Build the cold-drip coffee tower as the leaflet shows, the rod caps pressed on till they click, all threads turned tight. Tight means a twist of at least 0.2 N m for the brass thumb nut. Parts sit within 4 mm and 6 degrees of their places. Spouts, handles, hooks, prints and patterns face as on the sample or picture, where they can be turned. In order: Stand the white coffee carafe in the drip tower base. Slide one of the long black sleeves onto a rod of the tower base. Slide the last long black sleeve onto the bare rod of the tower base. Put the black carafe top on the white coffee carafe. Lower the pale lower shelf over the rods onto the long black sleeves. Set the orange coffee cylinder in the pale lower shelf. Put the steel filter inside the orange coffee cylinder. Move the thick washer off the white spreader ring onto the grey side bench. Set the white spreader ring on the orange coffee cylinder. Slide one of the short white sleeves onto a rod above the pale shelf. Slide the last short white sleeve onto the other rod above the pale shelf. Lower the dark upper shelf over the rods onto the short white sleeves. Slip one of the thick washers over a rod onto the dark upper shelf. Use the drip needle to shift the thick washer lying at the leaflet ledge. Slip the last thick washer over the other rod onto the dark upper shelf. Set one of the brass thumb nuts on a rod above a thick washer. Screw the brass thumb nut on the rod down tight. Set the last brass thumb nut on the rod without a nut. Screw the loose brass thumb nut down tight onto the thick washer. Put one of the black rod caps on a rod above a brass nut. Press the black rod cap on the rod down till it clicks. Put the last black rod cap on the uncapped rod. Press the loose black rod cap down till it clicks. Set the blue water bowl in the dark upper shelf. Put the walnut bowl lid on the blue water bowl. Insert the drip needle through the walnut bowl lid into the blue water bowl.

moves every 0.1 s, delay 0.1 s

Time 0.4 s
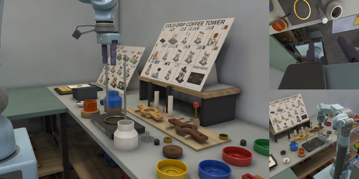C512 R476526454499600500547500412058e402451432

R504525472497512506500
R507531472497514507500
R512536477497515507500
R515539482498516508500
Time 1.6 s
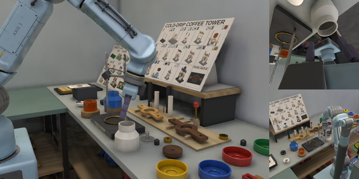C512 R493563440471596502493500400058e442467435

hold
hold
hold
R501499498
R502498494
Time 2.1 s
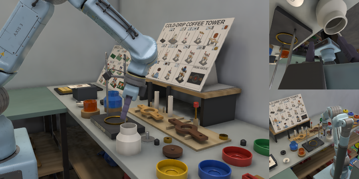C512 R493563440471596502494500400058e442467435

R504498488500501500500
R506499485
R506501486
R503502491
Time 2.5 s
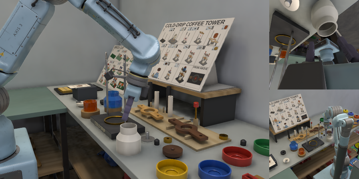C512 R495563435471596502493500400058e444468433

R501501495
hold
hold
hold
R500507500
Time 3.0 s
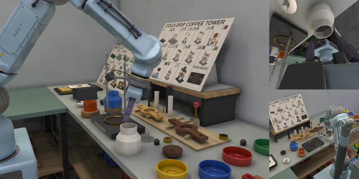C512 R496563433471596502493500400058e444468432

R500514500
R500520500
R500521500
R500517499500500499500
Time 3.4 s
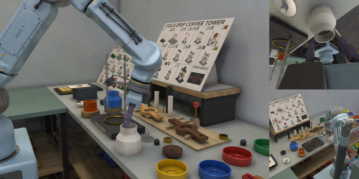C512 R496570433471596502493500400058e448471432

R500510497
R500504497
hold
R500500500
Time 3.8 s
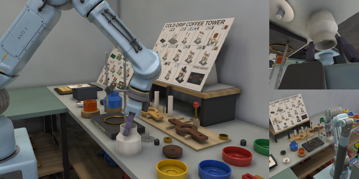C512 R496574432471596502493500400058e449471432

hold
R500500500500500500487
hold
hold
hold
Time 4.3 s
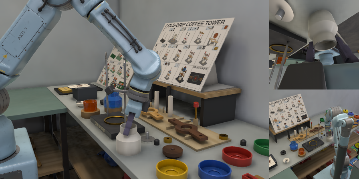C512 R496574432471596502493500400050e449471432

R500499500
R500494500500500500492
R499488500
R493478501
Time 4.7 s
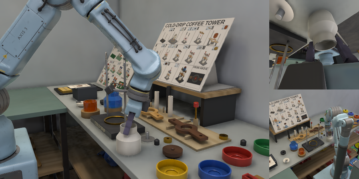C512 R496572432471596502493500400050e447470432

R485470503
R475466506
R467466510
R464469516499498500500
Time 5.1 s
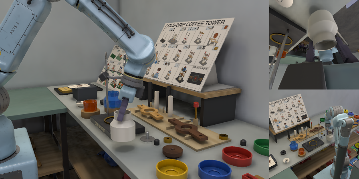C512 R488559434472596502492500400050e434462432

R463474523499497501500
R465482530500497501500
R469488535500496500500
R475495542500495500500
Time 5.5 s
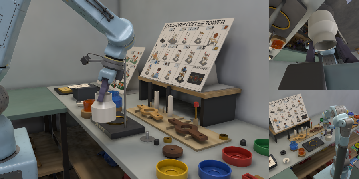C512 R472549445471596501496500400050e418455435

R483503546500496501500
R494510547501496501500
R503515547501496500500
R512519544500496500500
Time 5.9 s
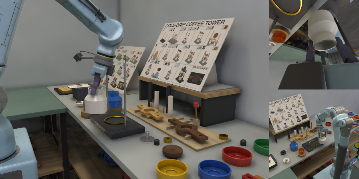C512 R466551465471596499503500400050e421457441

R519522540500496500500
R526520529500497500500
R528517519500498499500
R523512510500498499500
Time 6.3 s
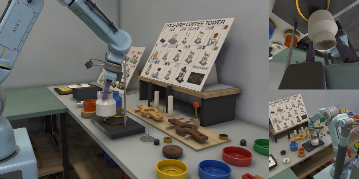C512 R473559479471596497508500400050e431463448

R516506503
R508502500
hold
hold
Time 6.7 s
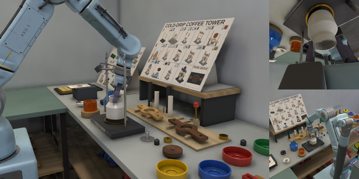C512 R481563482471596497510500400050e437467451

hold
R500503500
R499506500
R499507500
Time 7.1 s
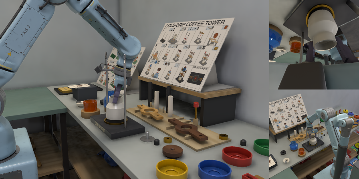C512 R481564482471596497510500400050e438467451

R499505500
R500505500
R500505500
R500504500
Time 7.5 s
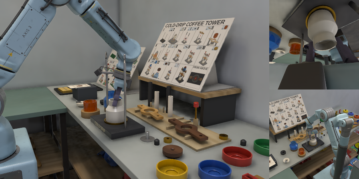C512 R480566482471596497510500400050e439468452

R500502500
hold
hold
R500500500501500500510
R500500500501500500506
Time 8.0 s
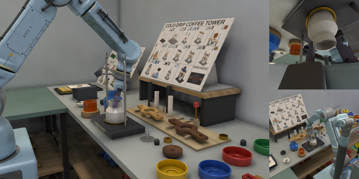C512 R480567482471596498510500400050e439468452

hold
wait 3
R500500501
hold
R500497501
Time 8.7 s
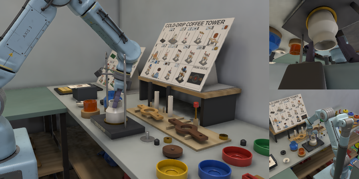C512 R480567482471596498510501400056e439468452

R500491501
R500480501500500499500
R501467501500500498500
R502457501500501494500
